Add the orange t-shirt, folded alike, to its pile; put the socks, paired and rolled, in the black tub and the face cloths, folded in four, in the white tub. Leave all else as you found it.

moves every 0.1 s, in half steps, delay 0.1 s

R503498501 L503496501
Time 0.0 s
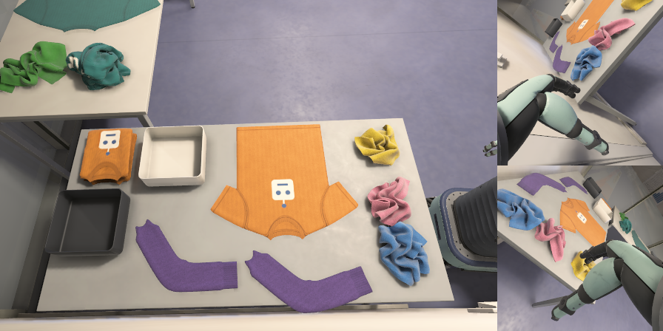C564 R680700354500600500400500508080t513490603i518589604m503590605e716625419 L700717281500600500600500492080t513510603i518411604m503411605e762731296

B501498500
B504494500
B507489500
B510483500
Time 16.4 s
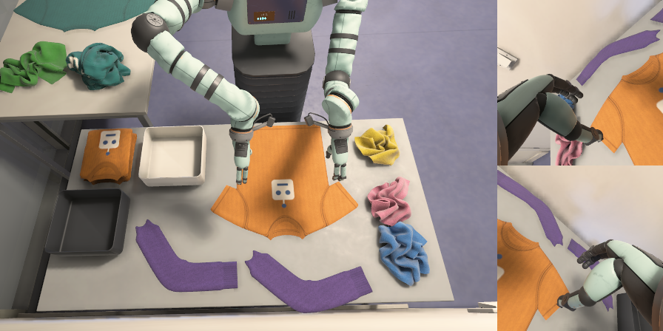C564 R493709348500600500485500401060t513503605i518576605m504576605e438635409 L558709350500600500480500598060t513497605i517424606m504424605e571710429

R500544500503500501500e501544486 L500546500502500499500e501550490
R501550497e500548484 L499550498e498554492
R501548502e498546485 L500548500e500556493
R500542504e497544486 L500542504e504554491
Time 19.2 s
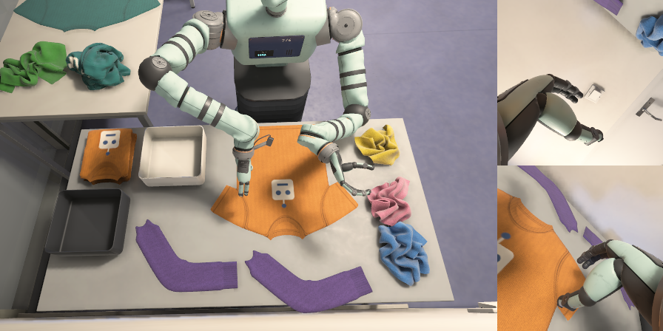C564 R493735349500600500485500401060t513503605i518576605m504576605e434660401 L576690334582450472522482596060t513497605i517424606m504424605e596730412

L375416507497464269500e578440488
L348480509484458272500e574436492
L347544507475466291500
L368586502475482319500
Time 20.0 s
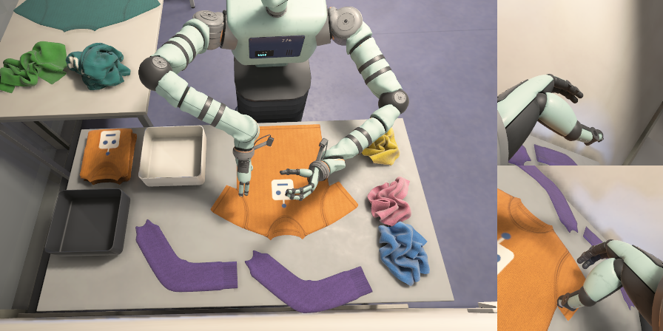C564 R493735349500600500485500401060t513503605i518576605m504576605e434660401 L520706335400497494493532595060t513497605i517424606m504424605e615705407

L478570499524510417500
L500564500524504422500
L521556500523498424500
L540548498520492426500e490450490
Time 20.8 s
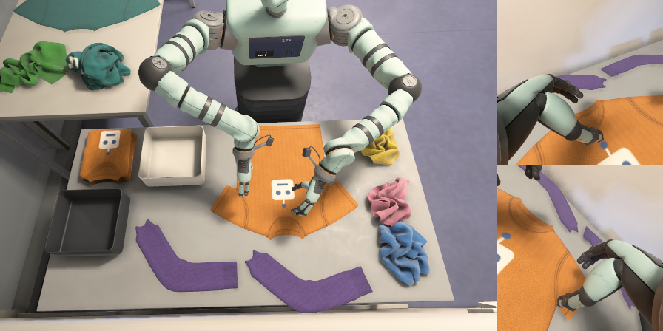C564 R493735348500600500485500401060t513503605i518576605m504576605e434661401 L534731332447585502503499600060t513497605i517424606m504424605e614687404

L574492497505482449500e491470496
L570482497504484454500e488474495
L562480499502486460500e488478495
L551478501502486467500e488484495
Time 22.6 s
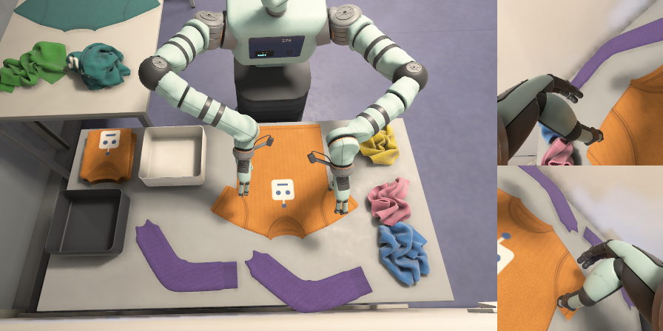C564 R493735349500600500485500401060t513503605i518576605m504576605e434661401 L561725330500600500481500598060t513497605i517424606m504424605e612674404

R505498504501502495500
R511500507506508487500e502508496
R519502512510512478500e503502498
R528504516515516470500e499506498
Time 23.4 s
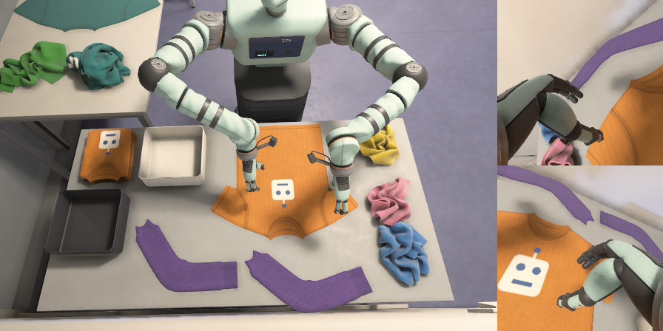C564 R508735354546587516467534412060t513503605i518576605m504576605e433662401 L561725330500600500481500598060t513497605i517424606m504424605e612674404

R568464514542550428500e495512499
R570448506548556422500e496514498
R568434493555564418500e495520496
R560416475560570412500e492520498
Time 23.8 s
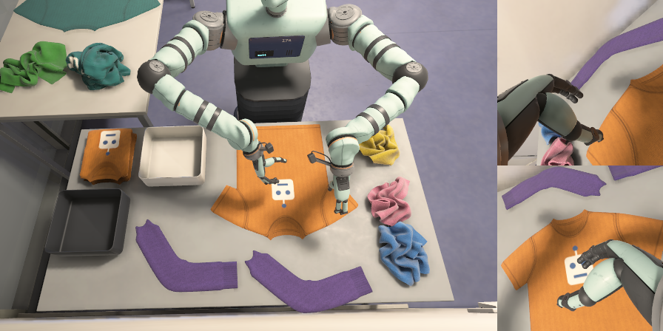C564 R524723355591541509469580448060t513503605i518576605m504576605e432664401 L561725330500600500481500598060t513497605i517424606m504424605e612674404

R547406457566576407500e493516500
R527398438572580404500e493516500
R500400424577582401500e492522498
R474410411582584398500
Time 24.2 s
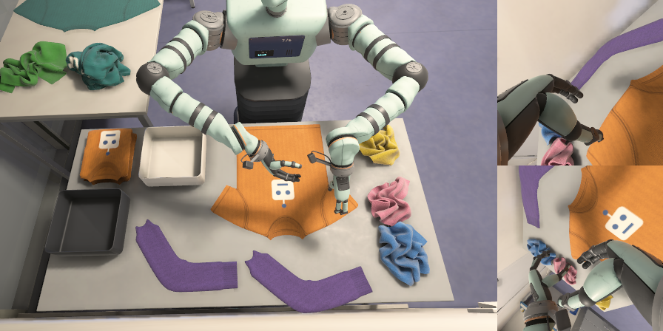C564 R531701340588481456523597504060t513503605i518576605m504576605e430666401 L561726330500600500481500598060t513497605i517424606m504424605e612674404

R453422405585584396500
R440444412588580396500
R436472424590578395500
R438498441592576394500
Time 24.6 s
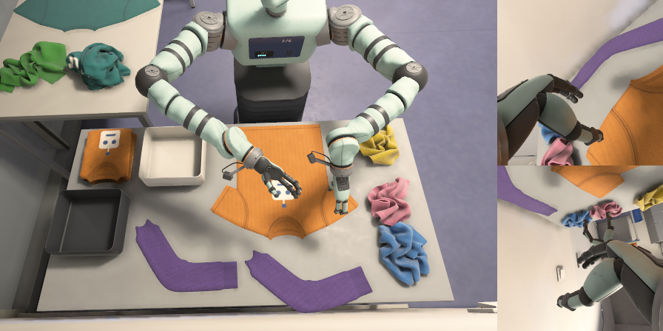C564 R519689320532480407585549519060t513503605i518576605m504576605e429668402 L561725330500600500481500598060t513497605i517424606m504424605e612674404

R440520456590574395500e511518491
R442540471585574403500e513516490
R446552487579574409500e514510492
R454560504574572416500e512510493
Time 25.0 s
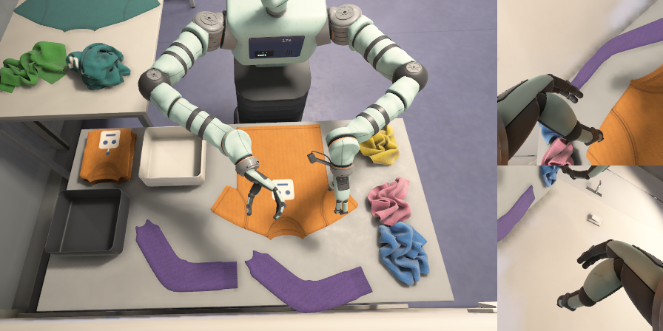C564 R502700311481549415588471463060t513503605i518576605m504576605e431672400 L561726330500600500481500598060t513497605i517424606m504424605e612674404

R462558517568570426500e514510492
R468560528563568436500e514512492
R473556534557564447500e516510491
R477548536550560455500
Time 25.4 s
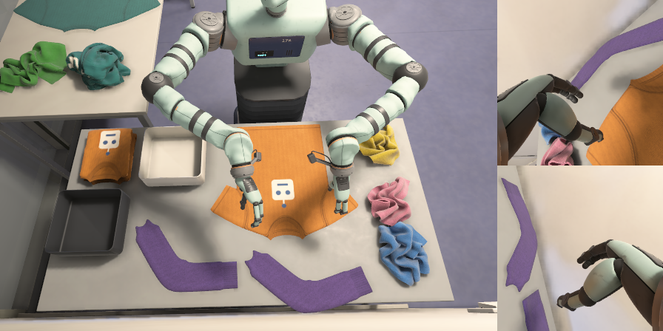C564 R495713316483587454544465417060t513503605i518576605m504576605e432673399 L561725330500600500481500598060t513497605i517424606m504424605e612674404

R477542536543556466500
R479532535536548475500
R484524532530540480500
R487518526524532486500
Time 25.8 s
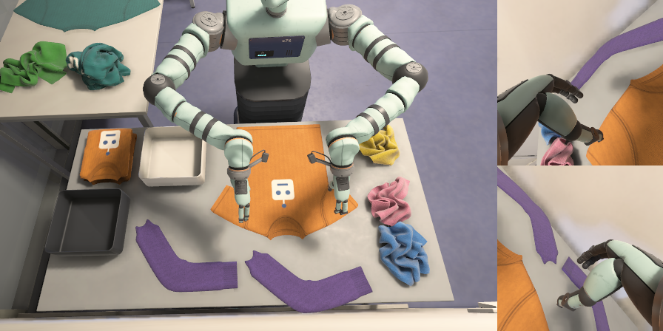C564 R491723325496600491497491400060t513503605i518576605m504576605e433674399 L561725330500600500481500598060t513497605i517424606m504424605e612674404

R490512519517524493500
R495506515510514497500
R498500508503506498500e503510498
Re504514495
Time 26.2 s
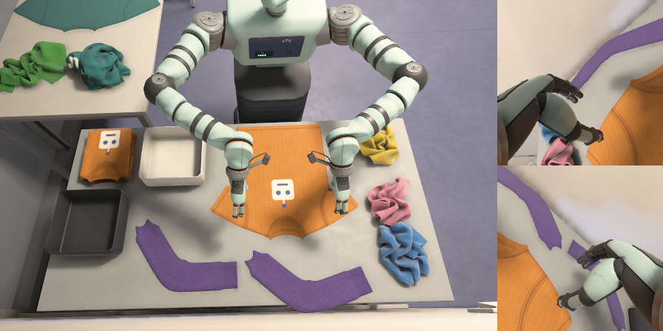C564 R490725328500600500485500401060t513503605i518576605m504576605e434674398 L561725330500600500481500598060t513497605i517424606m504424605e612674404

hold
hold
hold
hold
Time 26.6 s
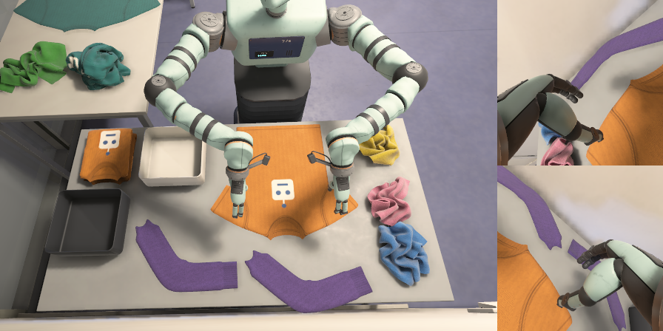C564 R489725328500600500485500401060t513503605i518576605m504576605e434675398 L561725330500600500481500598060t513497605i517424606m504424605e612674404

hold
hold
R499496503
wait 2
R507526496 L493526495
R514554488 L486554487
R516564484 L483564482
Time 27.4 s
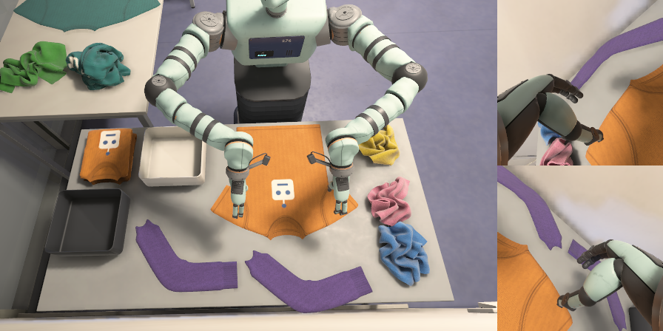C564 R490728328500600500485500401060t513503605i518576605m504576605e434676398 L560728329500600500481500598060t513497605i517424606m504424605e611676403

R517560486500500500500 L486558483
R515554489 L487554489
R511548491500500500500 L488548491
R509542492 L491542492
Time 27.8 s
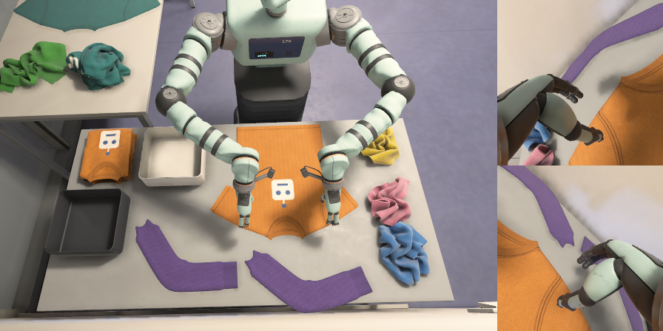C564 R494743324500600500485500401060t513503605i518576605m504576605e441686395 L556743325500600501481499598060t513497605i517424606m504424605e605686400

R508538493 L492538493
R507532496 L493532495
R504526500 L496526498499498498500
R501520502 L498520501
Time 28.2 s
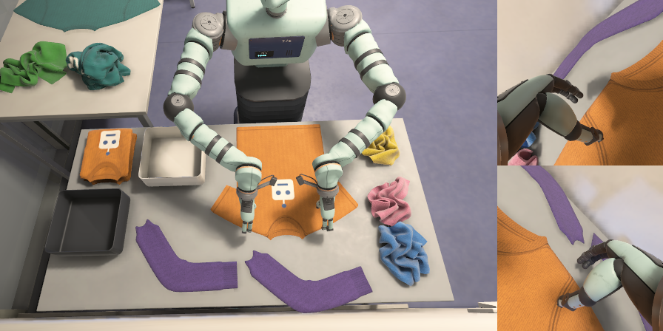C564 R496752322500600501485501401060t513503605i518576605m504576605e444691394 L555752323500600500481500598060t513497605i517424606m504424605e601691399

R499516503e512508498 L499514503
R499514503 L500512504
R501510502 L500512504
R500510504 L499512503
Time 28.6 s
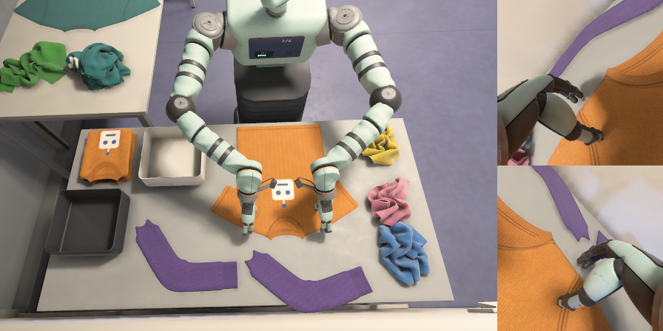C564 R496756322500600500485500401060t513503605i518576605m504576605e445693394 L555756323501600500480500598060t513497605i517424606m504424605e601693399

R499508503 L499508503
R499504503 L499504503
R499502503
L501500502
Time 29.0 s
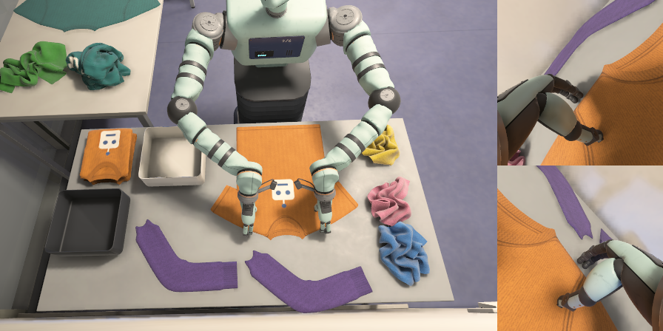C564 R496758322500600500485500401060t513503605i518576605m504576605e446694394 L555758323501600500480500598060t513497605i517424606m504424605e600694399

hold
hold
Rt500502500i500497500m500497500 Lt500498500i500501500m500503500
Rt500505500m500498500 Lt500496500m500501500
Rt501517499i500489500m500494499 L499500503498500501500t501483499i500510500m500506499
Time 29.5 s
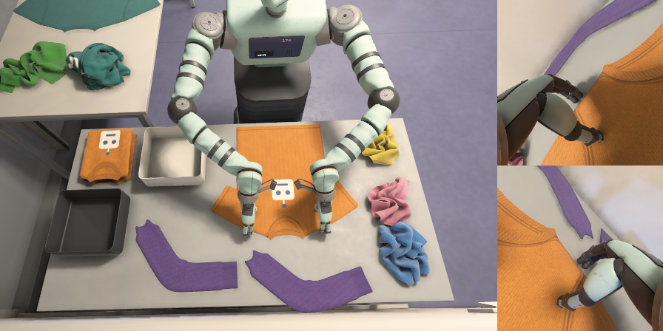C564 R496758322500600501485501401058t513503605i518574605m504575605e446694394 L555758323500600500480500598059t513497605i517425606m504425605e600694399

Rt500502500i500498500m500499500 Lt500497500i500502500m500502500
Rt501511500i500493500m500495500 Lt501488500i500507500m500505500
Rt500508499i500494499m500494500 Lt501481497i500512498m500509499
Rt500507500i500494500 Lt501483498i500511499m500508499
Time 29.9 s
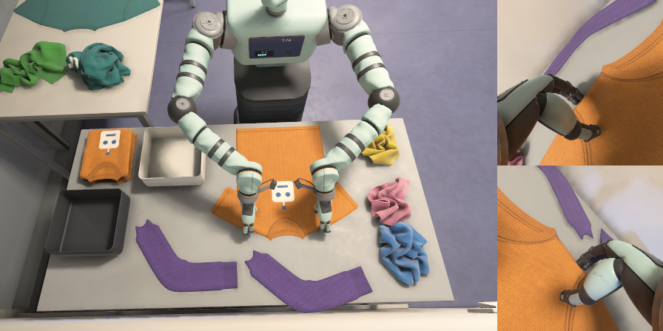C564 R496758322500600501485501401046t513511605i518568605m504570605e446694394 L554758323500600500480500598047t513489605i517431606m504429605e600694399

Rt500503500i500498500m500498500 Lt500488498m500507499
Rt500497500i500504500m500502500 Li500503500m500506500
Rt500494500i500506500m500503500 Lt499501501i500501500
Rt500494500 Lt499502501m500503501
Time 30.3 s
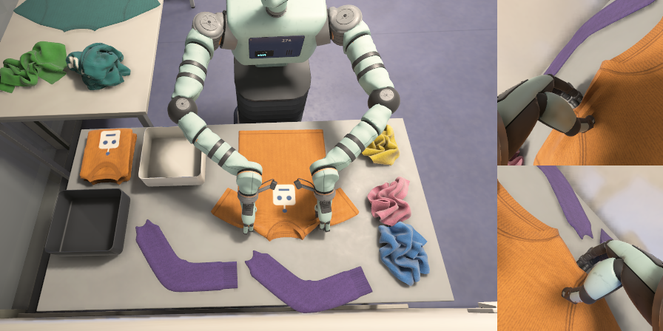C564 R496758322500600501485501401038t513515604i518564605m504567605e446694394 L554758323500600500480500598023t514475603i517441605m504438604e600694399

Rt500494500 Lt499503501
Rt500494500 Lm500501500
hold
Rt500500501i500497500m500498500 Lt499503501i500499500m500501500
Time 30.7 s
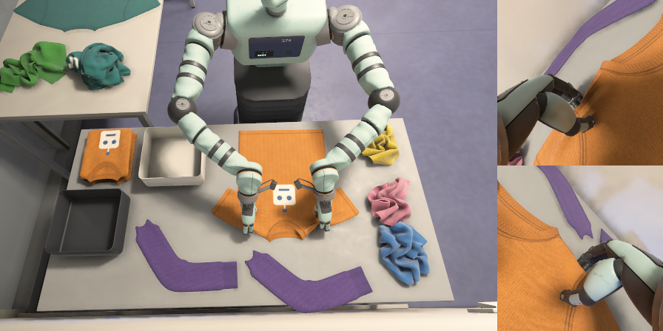C564 R496758322500600501485501401047t513509604i518569605m504569605e446694394 L554758323500600500480500598022t514476603i517441605m504441605e600694399

Rt500510500i500495500 Lt499505501i500498500m500499500
Rt501521497i500488499m500494499 Lt499509501i500495501m500495501
Rt502530493i500483497m500492499 Lt499511501i500493501m500493501
Rt501523494m500492498 Lt499510501
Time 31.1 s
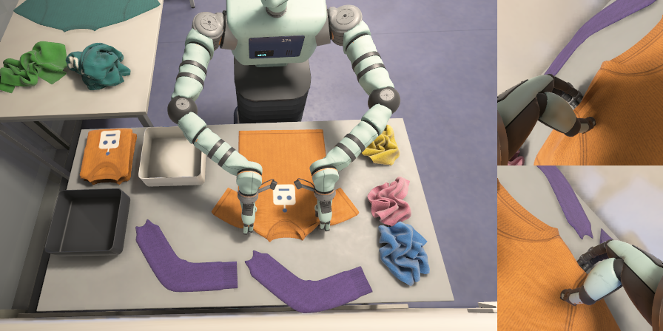C564 R496758322500600501485501401037t513515604i518564605m504567605e446694394 L555758323500600500480500598026t513478604i517439605m504440605e600694399

Rt500509498i500494499m500494500 Lt500509501m500496500
Rt499498502i500500501 Lt500508501
Rt499494503i500501501m500498501 Lt500508501
Rt499494503i500501501 Lt500501500i500503500m500503500
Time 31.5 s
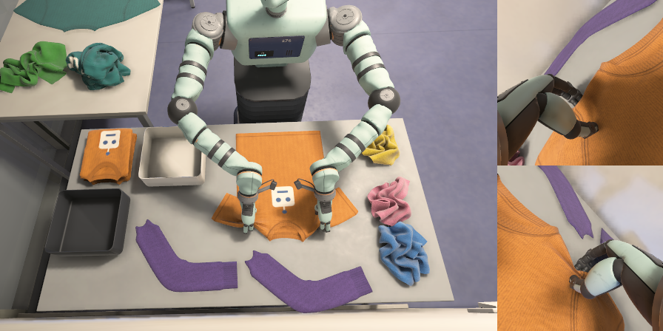C564 R496758322500600500485500401011t514533601i518554604m504558604e446694394 L555758323500600500480500598041t513487605i517434606m504434605e600694399

Rt499493502i500503501m500501501 Lt500492499i500504499
Rt499489502i500507501m500504501 Lt501481497i500510498m500506499
Rt499486502i500508501m500505501 Lt502472493i500515497m500507498
Rt500487501i500507500m500505500 Lt502479495i500512498m500507498
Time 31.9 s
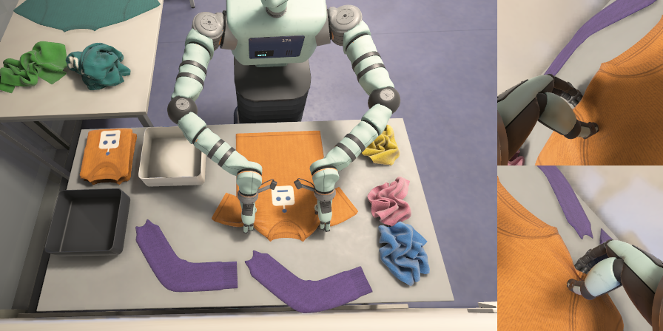C564 R496758322500600500485500401018t513527603i518557605m504559605e446694394 L554758323500600500480500598033t513483604i517438605m504437605e600694399

Rt500488501i500504500m500503500 Lt500491498i500506499m500505499
Rt500490501 Lt499502501i500500501m500503500
Rt500492500 Lt499505502i500499501m500501501
Rt500499500i500498500m500497500 Lt499505502
